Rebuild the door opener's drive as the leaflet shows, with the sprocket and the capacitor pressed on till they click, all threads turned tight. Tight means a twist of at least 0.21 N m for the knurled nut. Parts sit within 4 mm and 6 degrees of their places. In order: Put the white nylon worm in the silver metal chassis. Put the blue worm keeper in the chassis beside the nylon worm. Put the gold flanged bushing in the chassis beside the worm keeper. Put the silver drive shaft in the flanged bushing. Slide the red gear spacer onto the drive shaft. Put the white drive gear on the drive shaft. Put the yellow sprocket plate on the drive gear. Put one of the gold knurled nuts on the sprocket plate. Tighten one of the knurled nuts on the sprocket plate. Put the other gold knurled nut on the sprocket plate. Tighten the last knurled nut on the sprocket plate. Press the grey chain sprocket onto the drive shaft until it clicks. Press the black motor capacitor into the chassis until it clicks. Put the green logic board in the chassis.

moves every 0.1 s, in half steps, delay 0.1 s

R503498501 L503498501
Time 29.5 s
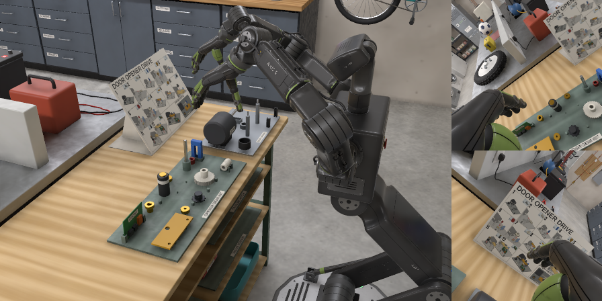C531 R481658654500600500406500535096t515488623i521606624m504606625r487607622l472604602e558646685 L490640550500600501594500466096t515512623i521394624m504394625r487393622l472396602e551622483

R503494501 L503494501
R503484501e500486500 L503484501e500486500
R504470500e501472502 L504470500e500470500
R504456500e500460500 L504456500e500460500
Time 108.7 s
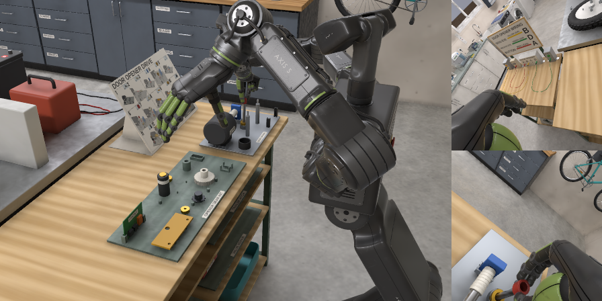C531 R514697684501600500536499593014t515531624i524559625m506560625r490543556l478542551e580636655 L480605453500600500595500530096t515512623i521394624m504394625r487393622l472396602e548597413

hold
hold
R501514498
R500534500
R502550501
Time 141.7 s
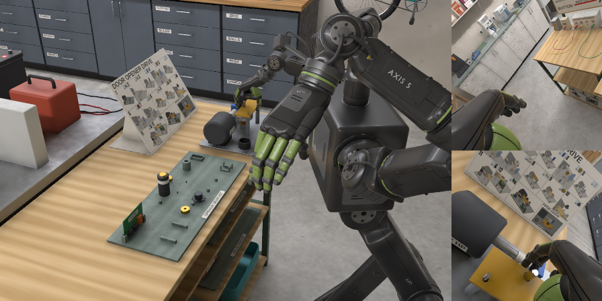C531 R518705682502600499407502537061t515509624i524584625m506584625r490541564l478540558e608666644 L518605417500600500574500568096t515512623i521394624m504394625r487393622l472396602e596597410

hold
R499488498l500499501
R499466498
R494444492
R489432476e491490508
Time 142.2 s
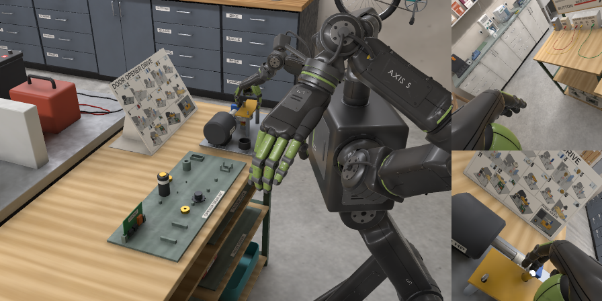C531 R519702682502600500407502537060t515509624i524584625m506584625r490541566l478539559e608665644 L518605417500600500574500568096t515512623i521394624m504394625r487393622l472396602e596597410

R477440448500496500500e487494509
R464462416500492500500e488492508
R454482394499486498500e488490511
R451496386499482498500e480494514
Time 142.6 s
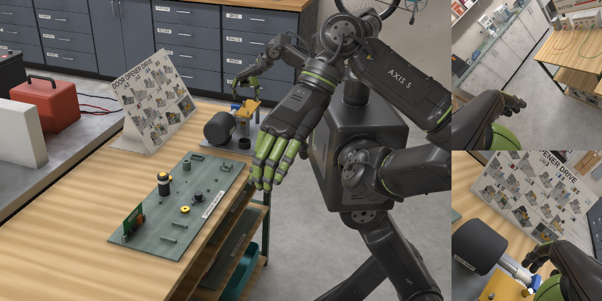C531 R514690671502600500406502535060t515509624i524584625m506584625r490541566l478539559e606663646 L518605417500600500573501568096t515512623i521394624m504394625r487393622l472396602e596597410

R450502384500480500500e472492516
R451504386500480500500e463486520
R453510389499480498500e458484524
R452512387498478501500e446480525
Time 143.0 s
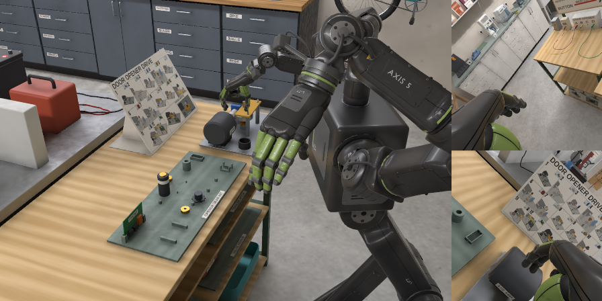C531 R504691647502600501402502522060t515509624i524584625m506584625r490541566l478539559e600661650 L518605417500600500573500568096t515512623i521394624m504394625r487393622l472396602e596597410

R452512387498478501500e436472527
R452514387500478500500e422470527
R452514387500478500500e408466524
R452516387498480501500
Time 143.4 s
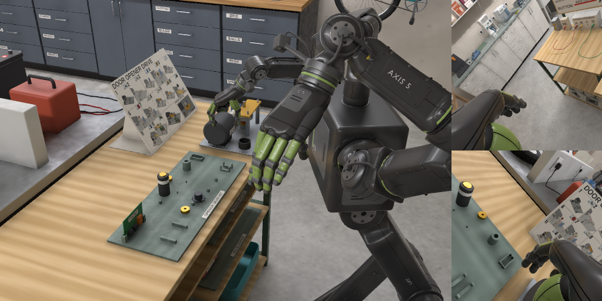C531 R495694624502600501400502506060t515509624i524584625m506584625r490541566l478539559e585655655 L518605417500600500574500568096t515512623i521394624m504394625r487393622l472396602e596597410

R454520386497480499500
R455518388500478500500
R455520388500478500500
R453522389498480501500e366458471
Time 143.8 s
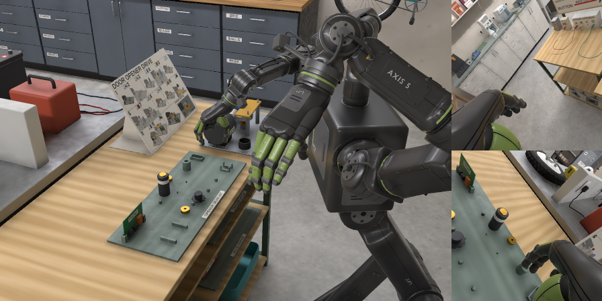C531 R485698600502600501401502490060t515509624i524584625m506584625r490541566l478539559e561645657 L518605417500600500574500568096t515512623i521394624m504394625r487393622l472396602e596597410

R454522391498480501500e369462457
R454524391498478501500e376470447
R455528392498480501500
R457530394499482503500
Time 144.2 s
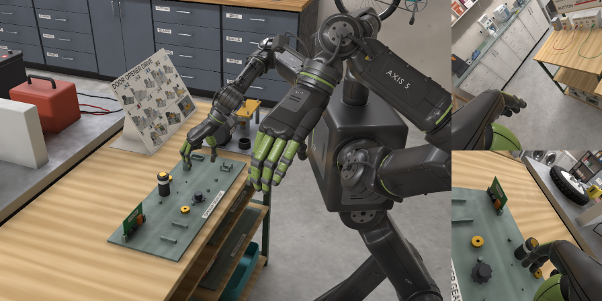C531 R475703576502600501403502475060t515509624i524584625m506584625r490541566l478539559e532637649 L517605417500600500573500568096t515512623i521394624m504394625r487393622l472396602e596597410

R461532401499484503500
R465536413498488501500
R472536434498494501500e440514441
R483536461
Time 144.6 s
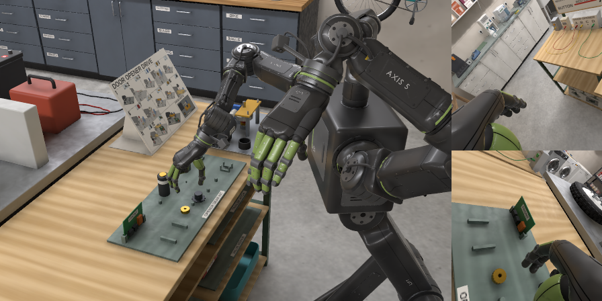C531 R466711554501600501407502463060t515509624i524584625m506584625r490541566l478539559e511638633 L517605416500600500573500568096t515512623i521394624m504394625r487393622l472396602e596597410

R492526481
R499512496500498500500
hold
hold
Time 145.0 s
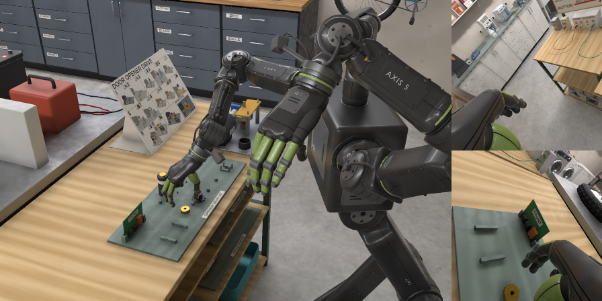C531 R464717548502600501407502462060t515509624i524584625m506584625r490541566l478539559e506641627 L517605416500600500574500568096t515512623i521394624m504394625r487393622l472396602e596597409

R501498502
hold
hold
R502498503
hold
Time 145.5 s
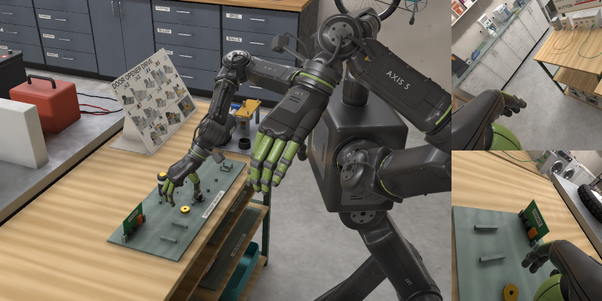C531 R464717548501600501408502462060t515509624i524584625m506584625r490541566l478539559e506641627 L517605416500600500574500568096t515512623i521394624m504394625r487393622l472396602e596597410

hold
hold
R504506502t500511500i500490500m500490500
R507518503501502502500t501509500i499496500m500496499l501500499
R506526501t500503500i499497500m500497500l501500500
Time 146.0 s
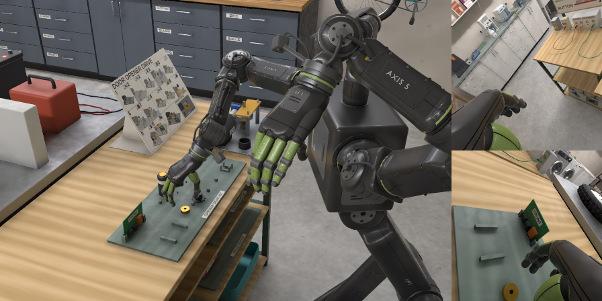C531 R464717549501600501408502462055t515512624i524582626m506582626r490541566l478539559e506641627 L517605416500600500574500568096t515512623i521394624m504394625r487393622l472396602e596597410

R503528501t500503500i500496500m500496500
R501526502t501510498i500493499m500494499r500500499l500500499
R503524501t500503500i500496500m500496500r500499501l500500501
R503518501t500510499i499494499m500495499r500500499l500500499
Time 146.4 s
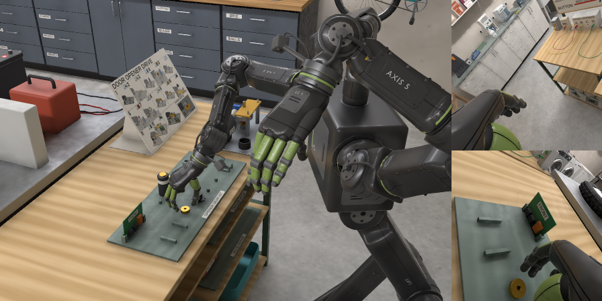C531 R464723549501600501407501463040t515520624i524575625m506575625r490541565l479539559e505645627 L517605416500600500574500568096t515512623i521394624m504394625r487393622l472396602e596597410

R501512502t499497501i500501500m500500501r500500501l500500501
R501506502
hold
Rm500501500
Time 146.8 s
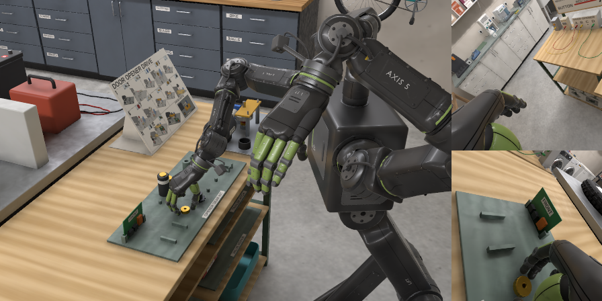C531 R465727549501600501407501463037t515521624i523573625m506573625r490540566l479539560e505648626 L517605416500600500574500568096t515512623i521394624m504394625r487393622l472396602e596597410

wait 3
Rt501512500i500489500m500488500
hold
Rt500511500i500489500m500489500
Rt500504499i500500499m500499499r500500499l500500499
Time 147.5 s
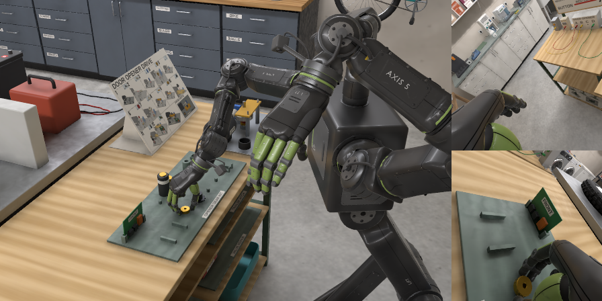C531 R465726549501600501407501463023t515528625i524566625m506565626r490540566l479539560e505648626 L517605416500600500574500568096t515512623i521394624m504394625r487393622l472396602e596597410

Rt501511496i499498498m500496497r500500497l500500498
Rt502518494i499494498m500493496l501500497
Ri499492498r500500497
Rt501516495i499490498m499490496r500500497l501501497
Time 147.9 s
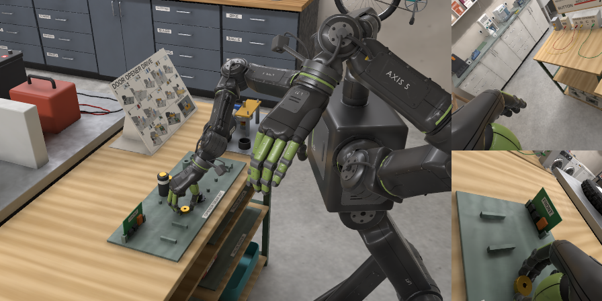C531 R465727549501600501407501463021t516530624i524566625m506565625r490540564l479539558e505648626 L517605416500600500574500568096t515512623i521394624m504394625r487393622l472396602e596597410

Rr500500497
Rr500500497l500500498
Rt500517495r500500497l500500498
R502486503
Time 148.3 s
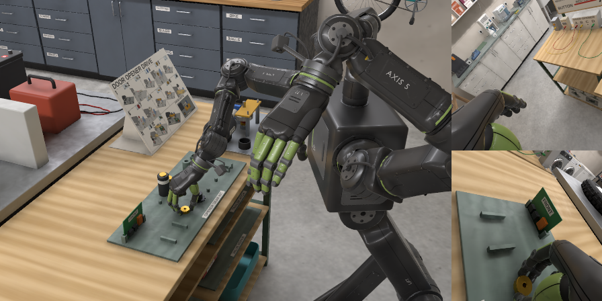C531 R465727549501600501407501463020t516530624i524565625m506564625r490540560l479540554e505648626 L517605416500600500574500568096t515512623i521394624m504394625r487393622l472396602e596597410

R502466503r500501498l500501498
R508450519500498500500e516464520 Le501500502
R521444544500494500500e539460543
R533444569500488500500r499501498l500501499e568466567
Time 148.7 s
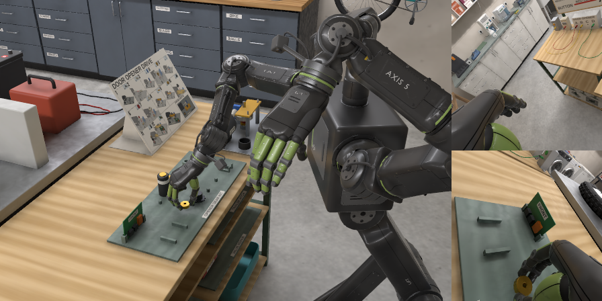C531 R465721550501600501408501462020t515530624i524565625m506564625r490541558l479541552e507644628 L517605416500600500574500568096t515512623i521394624m504394625r487393622l472396602e596597410

R542448590500482500500e595472583
R545454600498476501500e615480583
R545460605498472501500e627490576
R545464605500470500500r500501500e635510565
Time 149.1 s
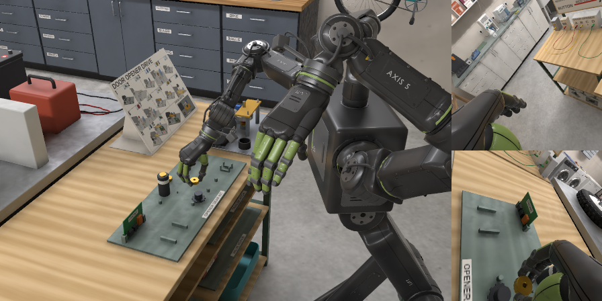C531 R473710568500600501413501451020t515530624i524565625m506564625r490542556l478541551e526638645 L517605417500600500573500568096t515512623i521394624m504394625r487393622l472396602e596597410

R544466603500470500500
R546470602500470500500
R545470605502470499500
R548472605501470497500
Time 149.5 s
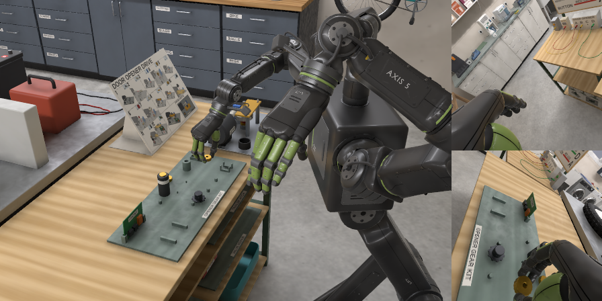C531 R483703589500600500426500433020t515530624i524565625m506564625r490542556l478542551e554643657 L517605417500600500574500568096t515512623i521394624m504394625r487393622l472396602e596597410

R548474605499470498500
R547476604499468498500e567542495
R546478606502468499500
R546478606502470499500
